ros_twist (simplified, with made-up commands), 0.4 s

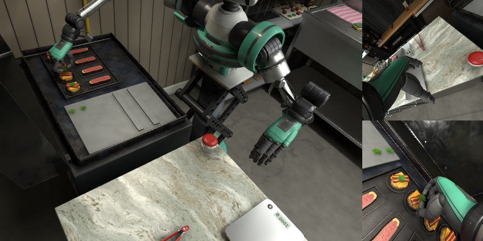R 618 -360 52, 1 0 -100, 97 26 1, 10, tips 17 28 106, 18 63 108, 7 44 68, -10 41 61, -22 40 55. L 322 495 194, 0 0 -100, -100 0 0, 96, tips 15 12 123, 21 -106 124, 4 -106 125, -13 -107 122, -28 -104 102. Base. Camera 943 668 848, -52 -46 -72, -76 64 14

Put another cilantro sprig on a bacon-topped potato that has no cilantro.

right_twist: {linear: {x: 0.000, y: 0.000, z: -0.039}, angular: {x: 0.00, y: 0.02, z: 0.00}}
right_gripper: {position: 0.008}
right_thumb: {thumb_x: 0.000, thumb_y: 0.000, thumb_z: 0.000}
right_index: {index_x: 0.000, index_y: 0.000, index_z: 0.000}
right_middle: {middle_x: 0.000, middle_y: 0.000, middle_z: 0.000}
right_ring: {ring_x: 0.000, ring_y: 0.000, ring_z: 0.000}
right_little: {little_x: 0.000, little_y: 0.000, little_z: 0.000}
left_twist: {linear: {x: 0.000, y: 0.000, z: 0.000}, angular: {x: 0.00, y: 0.00, z: 0.00}}
left_gripper: {position: 0.096}
left_thumb: {thumb_x: 0.000, thumb_y: 0.000, thumb_z: 0.000}
left_index: {index_x: 0.000, index_y: 0.000, index_z: 0.000}
left_middle: {middle_x: 0.000, middle_y: 0.000, middle_z: 0.000}
left_ring: {ring_x: 0.000, ring_y: 0.000, ring_z: 0.000}
left_little: {little_x: 0.000, little_y: 0.000, little_z: 0.000}
cmd_vel: {linear: {x: 0.000, y: 0.000}, angular: {z: 0.000}}
